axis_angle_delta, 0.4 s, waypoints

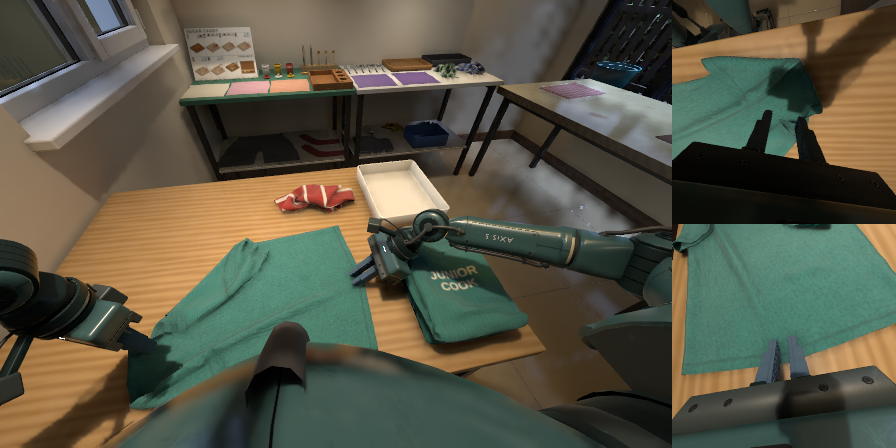R 398 -114 818, 0 68 -74, 100 0 0, 13. L 293 284 897, 1 -9 -100, 35 93 -8, 33. Base. Head -10 46. Camera 108 -14 1312, 68 -12 -72, -17 -99 0

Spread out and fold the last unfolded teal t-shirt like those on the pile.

right position: -0.1 -0.1 -0.6; rotation: -0.89 0.46 -0.02 0.7
left position: 4.3 -3.9 0.0; rotation: 0.16 -0.03 -0.99 14.8; gripper: 3.6
base: 0.0 0.0 0.0
